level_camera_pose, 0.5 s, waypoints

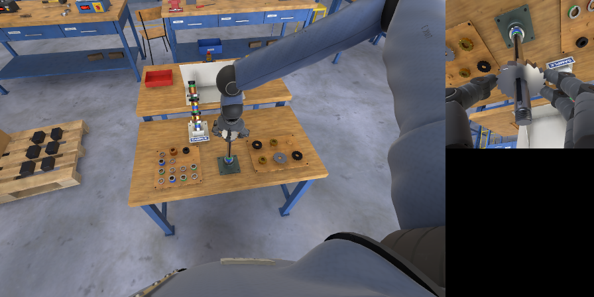R 33 663 593, 1 92 38, -97 -8 21, 70, tips 0 -47 175, 15 47 177, -15 45 177. Base. Head -11 52. Camera 930, 0 79 61, 100 0 0
R508666398501592538403492521070t500500500i500500500m500500500 B500500500 E500500

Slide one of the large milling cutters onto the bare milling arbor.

R508685398502589546403491521051t500518498i500486499m500484497
